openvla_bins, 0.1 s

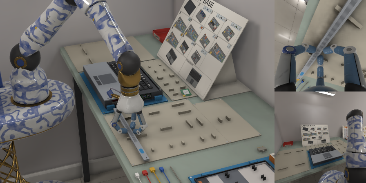R -20 135 1544, 2 89 46, 94 -17 29, 21, tips 0 -21 133, 14 9 131, -15 9 132. Base. Camera 832, -3 -89 -46

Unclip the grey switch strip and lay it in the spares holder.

128 128 128 128 128 128 44 128 127 128 129 129 128 127 129 128 128 128 128
